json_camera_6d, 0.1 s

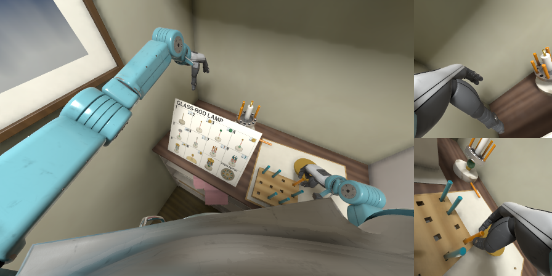R 416 183 603, 0 57 82, 5 -82 57, 8, tips 15 31 124, 15 63 125, 6 44 74. L -29 -259 602, 10 47 88, -47 80 -38, 96, tips 15 12 123, 21 -106 124, 4 -106 125. Base. Camera 701, 0 -57 -82
{"right": {"position": [0.416, 0.183, 0.603], "rotation": [-0.999, -0.041, 0.029, 0.050, -0.819, 0.572], "gripper": 0.008, "thumb": [0.015, 0.031, 0.124], "index": [0.015, 0.063, 0.125], "middle": [0.006, 0.044, 0.074]}, "left": {"position": [-0.029, -0.259, 0.602], "rotation": [0.880, 0.372, -0.296, -0.465, 0.801, -0.377], "gripper": 0.096, "thumb": [0.015, 0.012, 0.123], "index": [0.021, -0.106, 0.124], "middle": [0.004, -0.106, 0.125]}, "base": [0.000, 0.000, 0.000]}

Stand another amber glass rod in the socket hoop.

{"right": {"position": [0.416, 0.185, 0.606], "rotation": [-0.999, -0.027, 0.019, 0.033, -0.820, 0.572], "gripper": 0.001, "thumb": [0.015, 0.034, 0.124], "index": [0.016, 0.058, 0.125], "middle": [0.006, 0.044, 0.074]}, "left": {"position": [-0.029, -0.259, 0.602], "rotation": [0.880, 0.372, -0.296, -0.465, 0.801, -0.377], "gripper": 0.096, "thumb": [0.015, 0.012, 0.123], "index": [0.021, -0.106, 0.124], "middle": [0.004, -0.106, 0.125]}, "base": [0.000, 0.000, 0.000]}
